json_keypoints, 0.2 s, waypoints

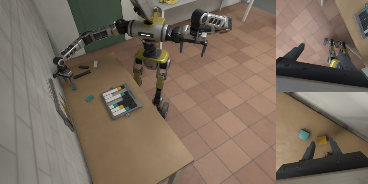R 486 -533 33, 0 0 -100, 1 -100 0, 46. L 301 349 378, 0 0 -100, 0 -100 0, 110. Base. Camera 1160 377 975, -60 -27 -75, -36 93 -5
{"right": {"points": [485.5, -533.8, 153.2, 485.5, -500.4, 33.3, 485.9, -566.1, 33.0]}, "left": {"points": [301.0, 349.1, 497.6, 301.2, 284.0, 377.6, 301.0, 414.0, 377.5]}, "base": [0.0, 0.0, 0.000]}

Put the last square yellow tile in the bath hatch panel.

{"right": {"points": [487.3, -533.1, 140.3, 486.8, -499.9, 20.4, 486.5, -565.7, 20.2]}, "left": {"points": [301.0, 349.2, 497.0, 301.2, 284.0, 377.1, 300.9, 414.0, 377.0]}, "base": [-0.2, -0.1, 0.000]}
